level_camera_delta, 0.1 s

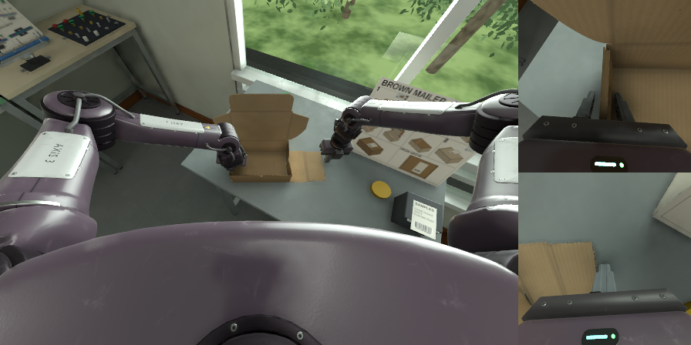R 303 662 398, 0 100 1, 100 0 0, 0. L -118 652 387, -14 88 46, 99 17 -2, 36. Base. Head 0 63. Camera 680, 0 89 45, 100 0 0

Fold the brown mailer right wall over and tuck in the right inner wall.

R496508500500500500501 L501506501504499501500 B500500500 E500500
